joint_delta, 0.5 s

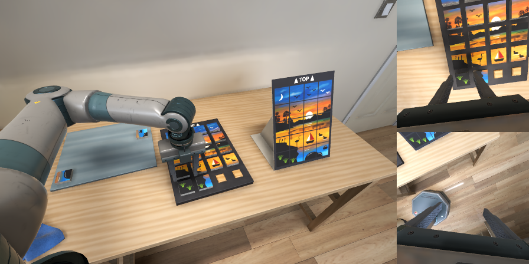R joints 3 112 5 127 -67 83 -144, 386 -462 274, 0 0 -100, 0 -100 0, 128. L joints 76 43 -85 130 79 -93 120, 454 170 71, 0 0 -100, 56 -83 0, 61. Torso joints 633. Base. Head 17 44. Camera 133 22 612, 69 21 -70, 29 -96 0

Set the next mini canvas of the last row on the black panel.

R500501501498502501499500 L489722506557508539340500 T498 B500500500
